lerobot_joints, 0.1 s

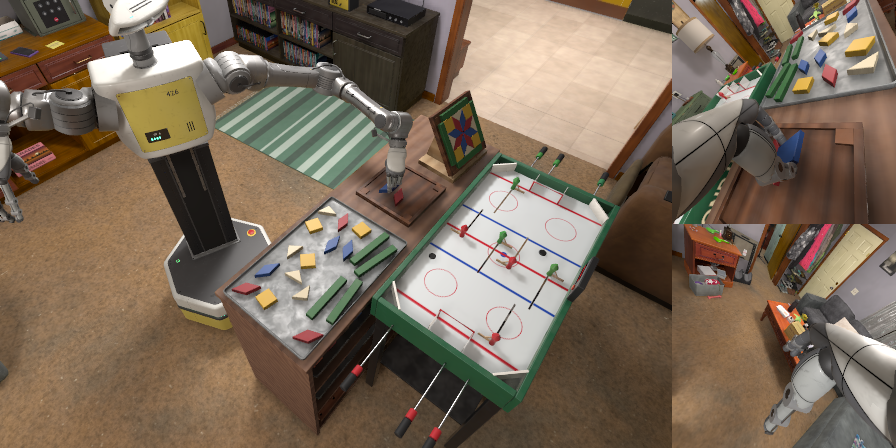R joints 90 115 -55 134 -85 89 -113, 376 -367 437, -1 0 -100, 91 -42 0, 104, tips 9 -10 133, 25 112 135, 7 113 135, -11 113 131. L joints -15 68 14 93 95 -61 -44, 441 653 59, 1 -2 -100, -86 51 -2, 18, tips 15 -27 134, 16 -74 135, 7 -48 70, -11 -46 62. Torso joints 746. Base. Camera 1293 -21 1129, -56 30 -77, 46 89 0
{"right_j1.pos": 90.2, "right_j2.pos": 114.8, "right_j3.pos": -54.6, "right_j4.pos": 134.0, "right_j5.pos": -85.2, "right_j6.pos": 89.4, "right_j7.pos": -112.6, "right_grip.pos": 100, "right_thumb_x.pos": 8.8, "right_thumb_y.pos": -10.0, "right_thumb_z.pos": 133.1, "right_index_x.pos": 24.9, "right_index_y.pos": 112.3, "right_index_z.pos": 134.9, "right_middle_x.pos": 6.5, "right_middle_y.pos": 112.7, "right_middle_z.pos": 135.3, "right_ring_x.pos": -11.4, "right_ring_y.pos": 113.1, "right_ring_z.pos": 131.3, "left_j1.pos": -14.7, "left_j2.pos": 68.2, "left_j3.pos": 14.4, "left_j4.pos": 92.9, "left_j5.pos": 95.2, "left_j6.pos": -61.2, "left_j7.pos": -44.1, "left_grip.pos": 17, "left_thumb_x.pos": 14.6, "left_thumb_y.pos": -26.6, "left_thumb_z.pos": 134.2, "left_index_x.pos": 16.0, "left_index_y.pos": -74.1, "left_index_z.pos": 135.1, "left_middle_x.pos": 7.3, "left_middle_y.pos": -47.7, "left_middle_z.pos": 69.8, "left_ring_x.pos": -10.9, "left_ring_y.pos": -45.9, "left_ring_z.pos": 61.9, "t1.pos": 746.2, "forward.pos": 0.0, "left.pos": 0.0, "turn_left.pos": 0.0}

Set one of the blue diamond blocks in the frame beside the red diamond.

{"right_j1.pos": 90.2, "right_j2.pos": 114.9, "right_j3.pos": -54.6, "right_j4.pos": 134.0, "right_j5.pos": -85.2, "right_j6.pos": 89.5, "right_j7.pos": -112.6, "right_grip.pos": 100, "right_thumb_x.pos": 8.8, "right_thumb_y.pos": -9.9, "right_thumb_z.pos": 133.1, "right_index_x.pos": 24.9, "right_index_y.pos": 112.2, "right_index_z.pos": 134.9, "right_middle_x.pos": 6.5, "right_middle_y.pos": 112.7, "right_middle_z.pos": 135.4, "right_ring_x.pos": -11.4, "right_ring_y.pos": 113.0, "right_ring_z.pos": 131.4, "left_j1.pos": -14.4, "left_j2.pos": 68.0, "left_j3.pos": 13.9, "left_j4.pos": 92.3, "left_j5.pos": 94.9, "left_j6.pos": -61.1, "left_j7.pos": -44.5, "left_grip.pos": 3, "left_thumb_x.pos": 13.7, "left_thumb_y.pos": -33.8, "left_thumb_z.pos": 132.9, "left_index_x.pos": 16.7, "left_index_y.pos": -67.5, "left_index_z.pos": 134.0, "left_middle_x.pos": 7.3, "left_middle_y.pos": -47.7, "left_middle_z.pos": 69.8, "left_ring_x.pos": -10.9, "left_ring_y.pos": -45.7, "left_ring_z.pos": 62.0, "t1.pos": 746.2, "forward.pos": 0.0, "left.pos": -0.1, "turn_left.pos": 0.0}
